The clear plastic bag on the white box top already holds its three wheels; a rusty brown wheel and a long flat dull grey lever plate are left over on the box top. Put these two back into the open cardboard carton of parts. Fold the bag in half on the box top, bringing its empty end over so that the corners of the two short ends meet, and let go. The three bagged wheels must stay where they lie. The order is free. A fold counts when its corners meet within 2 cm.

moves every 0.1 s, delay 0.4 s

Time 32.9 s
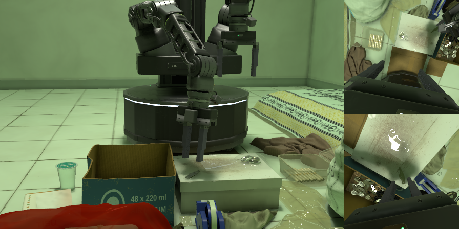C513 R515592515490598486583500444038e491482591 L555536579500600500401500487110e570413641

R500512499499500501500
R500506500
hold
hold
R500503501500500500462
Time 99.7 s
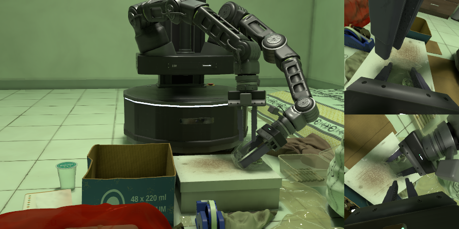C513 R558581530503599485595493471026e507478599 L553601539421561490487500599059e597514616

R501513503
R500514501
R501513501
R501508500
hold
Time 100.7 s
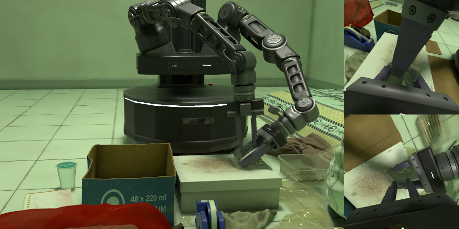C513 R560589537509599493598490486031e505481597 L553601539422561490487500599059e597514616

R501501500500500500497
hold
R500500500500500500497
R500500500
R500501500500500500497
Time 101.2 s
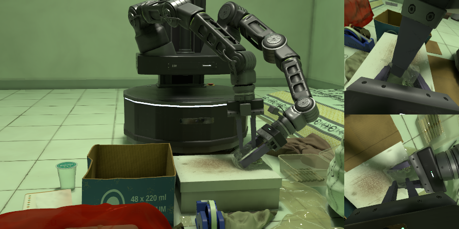C513 R560589537509599493598490486028e504481597 L553601539421561490487500599059e597514616

hold
R500501500501500500497
hold
R500500500500500500497
hold
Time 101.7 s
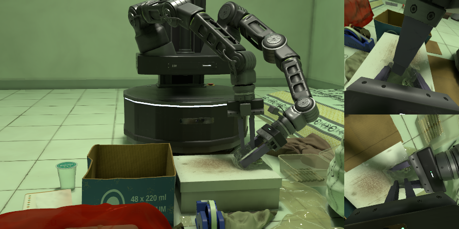C513 R560589537510599493598489486019e504481597 L553601539421561490487500599059e597514616

R501500500500500500497
hold
R500501500500500500497
hold
R500501499500500501497
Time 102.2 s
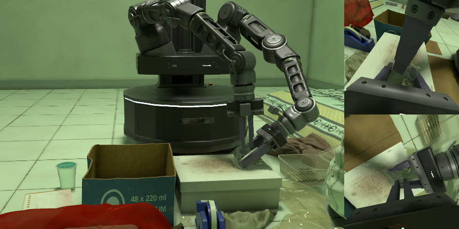C513 R560589537510599494598489486013e504481597 L553601539421561490487500599059e597514616

hold
hold
hold
hold
hold
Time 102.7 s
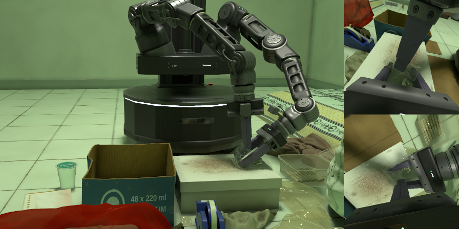C513 R560589537510599494598490486000e505481597 L553601539421561490487500599059e597514616

hold
hold
hold
hold
hold
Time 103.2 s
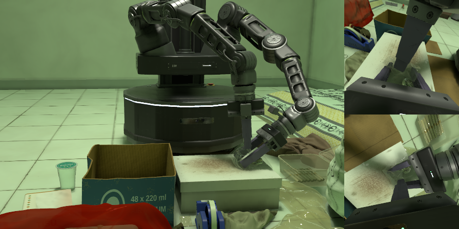C513 R560589537509599494598490486000e505482597 L553601539421561490487500599059e597514616

hold
hold
hold
hold
hold
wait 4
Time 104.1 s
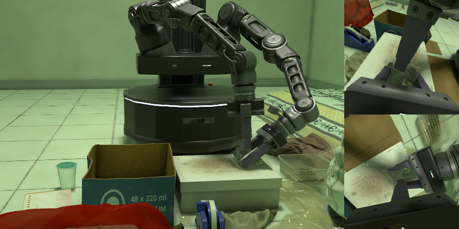C513 R560589537509599494598490486000e505482597 L553601539421561490487500599059e597514616

R499493500499498498540
R499485500499497496500
R499482499500497495500
R498485500500497496500
R499491500500498498500
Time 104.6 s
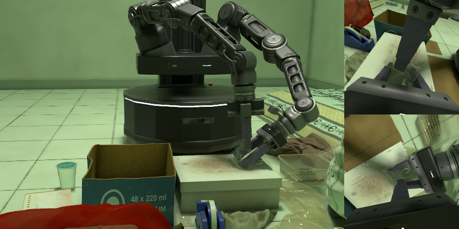C513 R560589537509599494598490486000e505482597 L553601539421561490487500599059e597514616

R500498500500499499500
R500501500
hold
hold
hold
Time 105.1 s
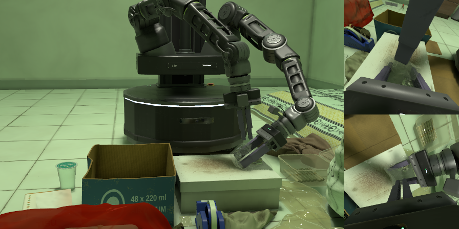C513 R559581537517598493598483491014e499471595 L553601539421561490487500599059e597514616

hold
hold
hold
R501502500
hold
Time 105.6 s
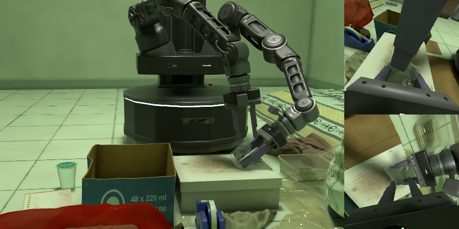C513 R559581537517598493598482491040e499471595 L553601539421561490487500599059e597514616

hold
R500500499
hold
hold
hold
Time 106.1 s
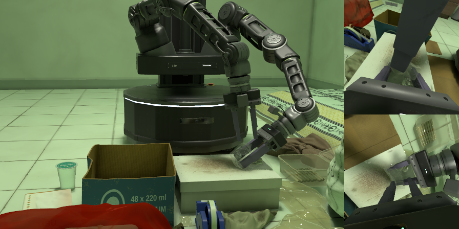C513 R559582537517598493598482491040e499472595 L553601539421561490487500599059e597514616

hold
hold
hold
hold
hold
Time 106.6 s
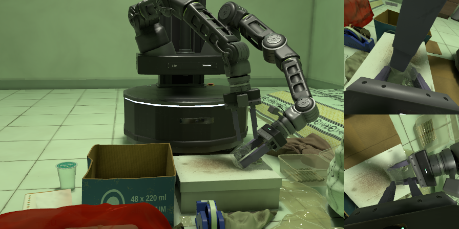C513 R559582537517598493598482491040e499472595 L553601539421561490487500599059e597514616

hold
hold
hold
hold
hold
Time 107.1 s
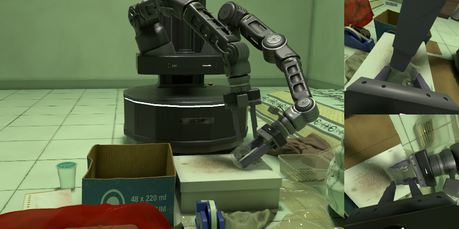C513 R559582537517598493598482491040e499472595 L553601539421561490487500599059e597514616

hold
hold
hold
hold
hold
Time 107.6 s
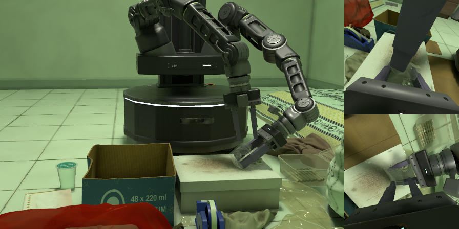C513 R559582537517598493598482491040e499472595 L553601539421561490487500599059e597514616

hold
hold
hold
hold
hold
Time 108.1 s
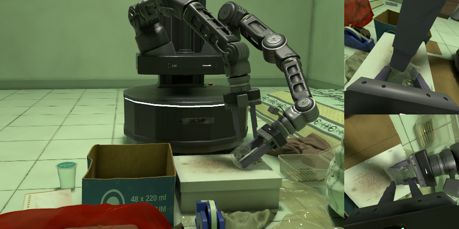C513 R559582537517598493598482491040e499472595 L553601539421561490487500599059e597514616

hold
hold
hold
hold
hold
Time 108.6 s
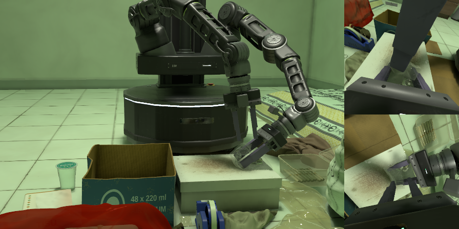C513 R559582537517598493598482491040e499472595 L553601539421561490487500599059e597514616

hold
hold
hold
hold
hold
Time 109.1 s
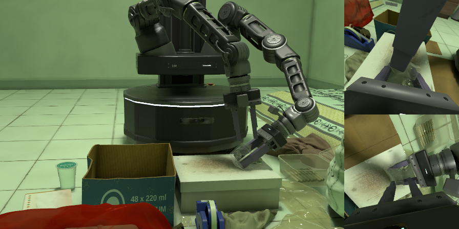C513 R559582537517598493598482491040e499472595 L553601539421561490487500599059e597514616

hold
hold
hold
hold
hold
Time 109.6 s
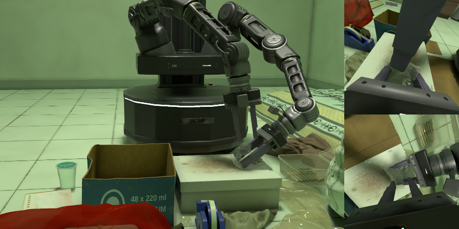C513 R559582537517598493598482491040e499472595 L553601539421561490487500599059e597514616

hold
hold
hold
hold
hold
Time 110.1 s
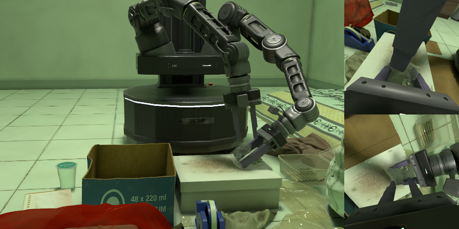C513 R559582537517598493598482491040e499472595 L553601539421561490487500599059e597514616

hold
hold
hold
hold
hold
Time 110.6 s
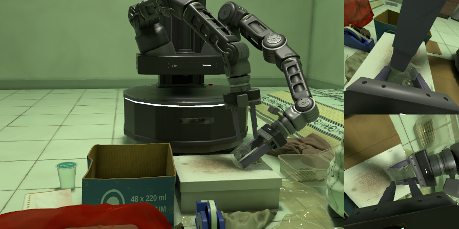C513 R559582537517598493598482491040e499472595 L553601539421561490487500599059e597514616

hold
hold
hold
hold
hold
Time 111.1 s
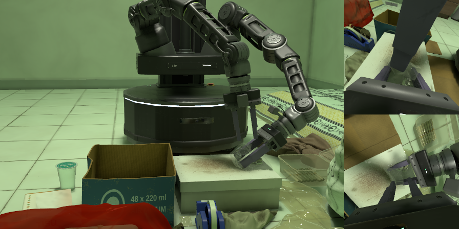C513 R559582537517598493598482491040e499472595 L553601539421561490487500599059e597514616

hold
hold
hold
hold
R493503500501498498500
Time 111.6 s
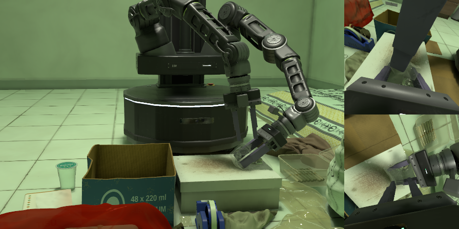C513 R559582537517598493598482491040e499472595 L553601539421561490487500599059e597514616

R486505500503495496540
R484506500503494495500
R486505501503495496540
R491503500502497498540
R497502500501499499540
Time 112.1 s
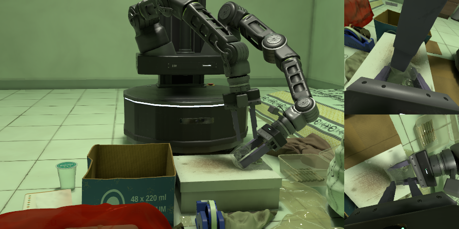C513 R558582537518598494598481493040e497471594 L553601539421561490487500599059e597514616

R500501500500500500538
hold
hold
hold
hold
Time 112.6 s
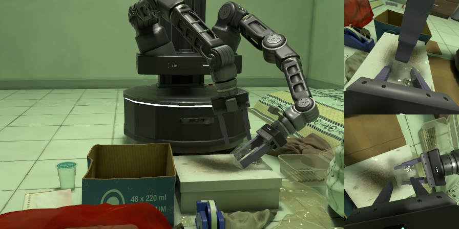C513 R552584537524597499597476499063e489473591 L553601539421561490487500599059e597514616

R501501500
R503507500
R505513501
R505516501
R505517501
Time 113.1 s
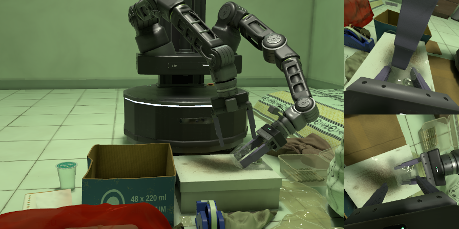C513 R552584537524597499597476499092e489473591 L553601539421561490487500599059e597514616

R504518500
R503518500
R502517500
R501515500
R500509500
